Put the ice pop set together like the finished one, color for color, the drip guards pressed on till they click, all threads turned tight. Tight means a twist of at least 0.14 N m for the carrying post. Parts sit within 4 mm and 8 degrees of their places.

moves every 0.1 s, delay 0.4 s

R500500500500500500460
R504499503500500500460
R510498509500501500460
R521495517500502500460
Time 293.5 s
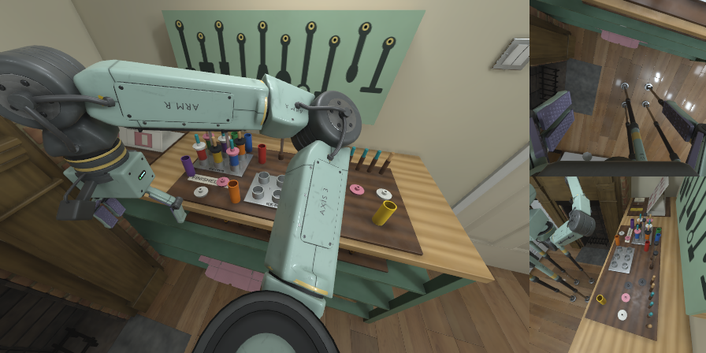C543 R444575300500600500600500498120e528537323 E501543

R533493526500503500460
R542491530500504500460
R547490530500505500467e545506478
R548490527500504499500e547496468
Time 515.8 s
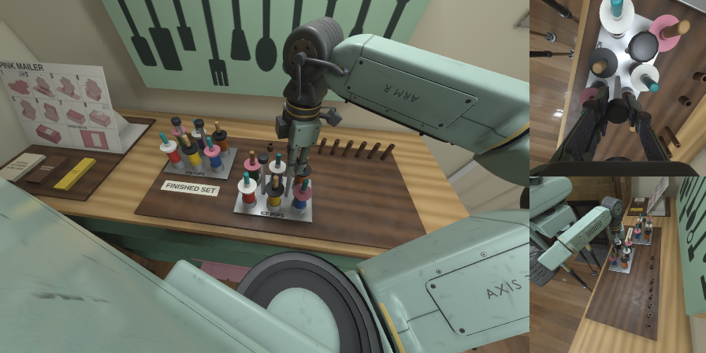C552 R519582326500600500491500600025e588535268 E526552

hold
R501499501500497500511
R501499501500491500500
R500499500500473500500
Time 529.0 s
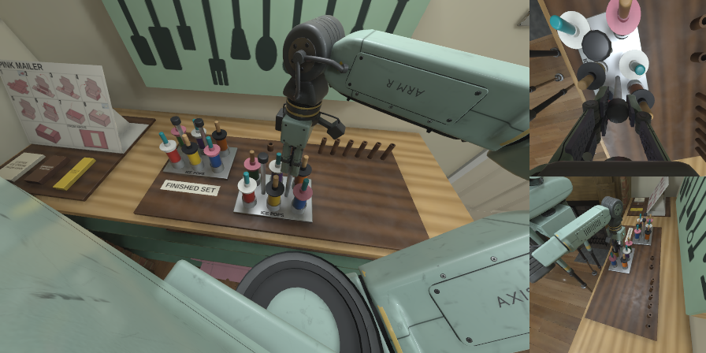C552 R519582326500600500540500592025e586531266 E526552

R500500501500473500500
R499500501500454500500e509528520
R500500500500444500500
R500501500500444500500e505524516
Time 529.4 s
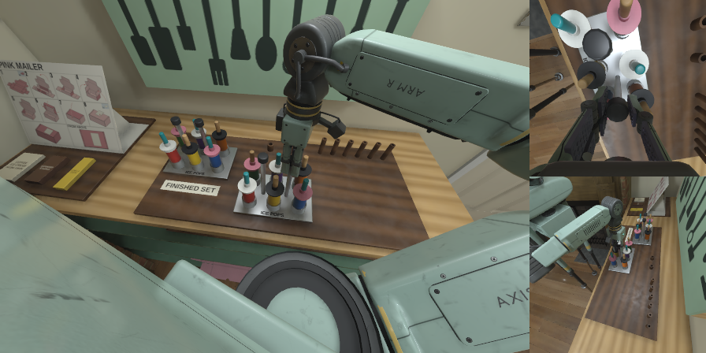C552 R520582326500600500538500593032e586532266 E526552

R500501500500443500500e501512509
R500500500500444500500e500503503
R500500500500442500500e499498500
R500500499500443500500e499497499
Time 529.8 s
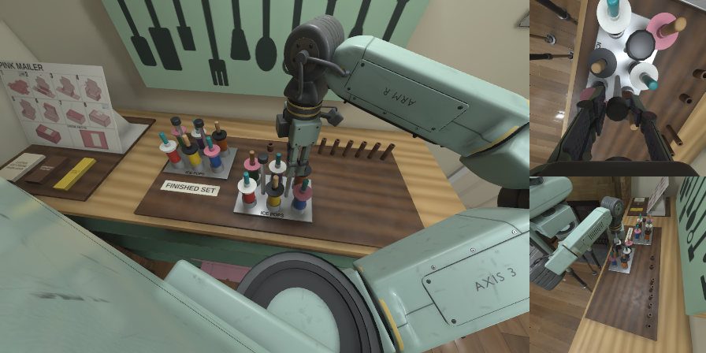C552 R520582326500600500473500596036e589541272 E526552

R500500499500444500500e500504503
R500500500500443500500e500504503
R500500501500444500500e500501501
R500500500500444500500e500500500
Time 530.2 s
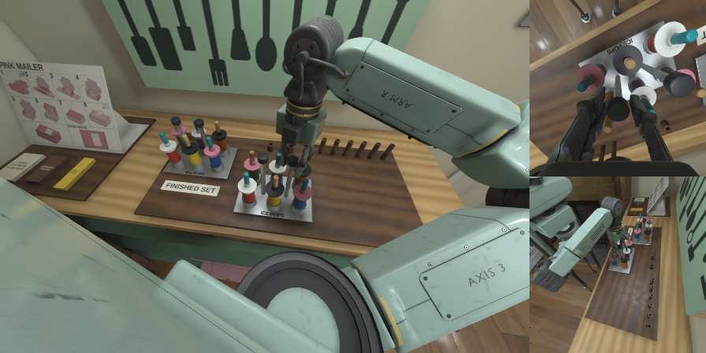C552 R520582326500600500412500547036e590544274 E526552

R500500499500443500500e500501501
R500500500500443500500e500499499
R500500500500443500500e500498498
R500500500500444500500e500500500
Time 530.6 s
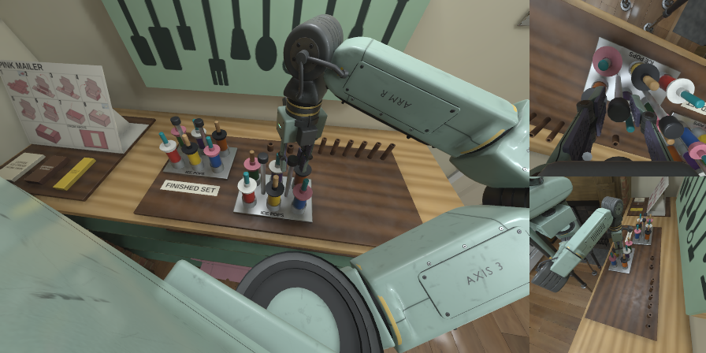C552 R520582326500600500406500467036e590545275 E526552

R500500500500443500500e500501501
R500500500500442500500e500499499
R500500500500443500500e500498498
R500500500499444500500e500500501
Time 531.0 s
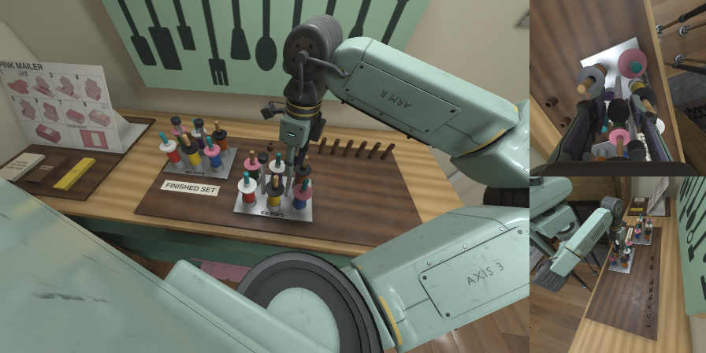C552 R520582326500600500460500408036e590545275 E526552

R500500500499442500500e500500501
R500500500500443500500e500499499
R500500500500443500500e500498498
R500500500500444500500e500500500
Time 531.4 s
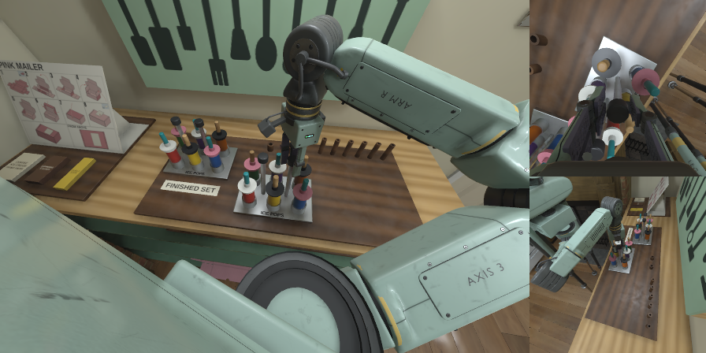C552 R520582326500600500540500408036e590545275 E526552

R500500500500442500500e500502501
R500500500500443500500e500499499
R500500500500444500500e501508505
R500500500500448500464
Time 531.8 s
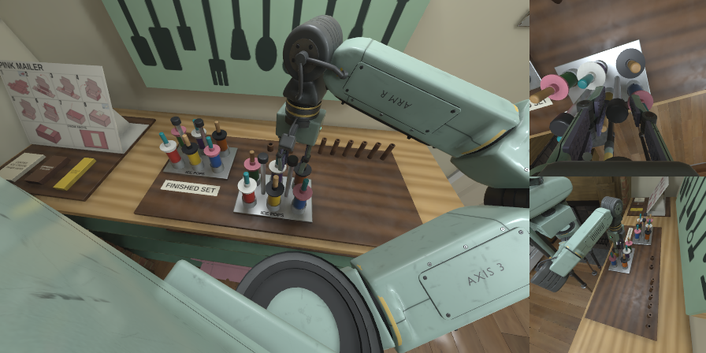C552 R520582326500600500595500467036e590545275 E526552

R500500501500469500500
R500500501499496500500
R500500500499524500500e499484490
R501500500500544500500
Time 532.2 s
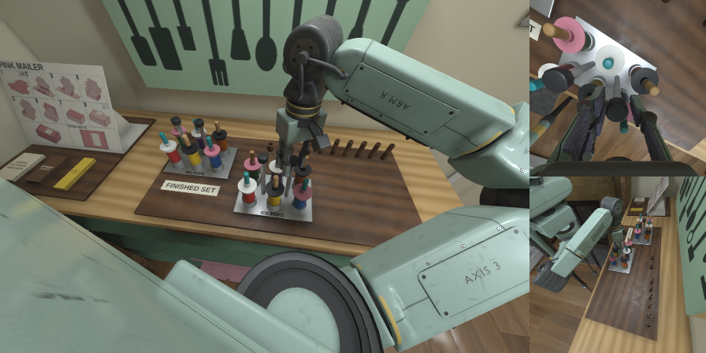C552 R520582326500600500588500547036e590546275 E526552

R501500500501554499500
R501500500500555499500e493466478
R501500501500556500500e494478486
R501500500500556499500e498492495
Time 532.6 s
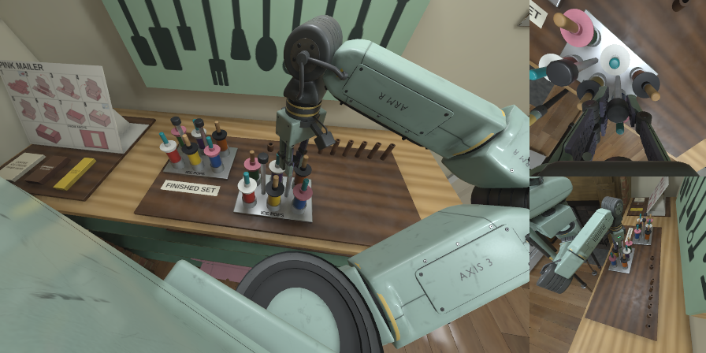C552 R519582326500600499590501543026e590548277 E526552

R501500501500555499500e499498499
R501499500500556499500e499498499
R501499500500555499500e500500501
R501499501500556499500e500500502
